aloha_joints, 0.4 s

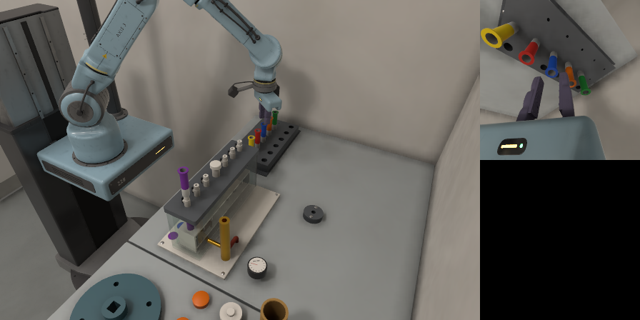R joints -37 32 -5 101 -11 55 -35, 491 278 940, 0 0 -100, -76 65 0, 27. Torso joints 491. Camera 857 -538 1464, -38 69 -62, 88 48 0
[-0.640, 0.567, -0.096, 1.754, -0.186, 0.962, -0.612, 0.37, 0.491]

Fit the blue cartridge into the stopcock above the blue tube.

[-0.633, 0.595, -0.091, 1.774, -0.166, 0.904, -0.601, 0.37, 0.491]
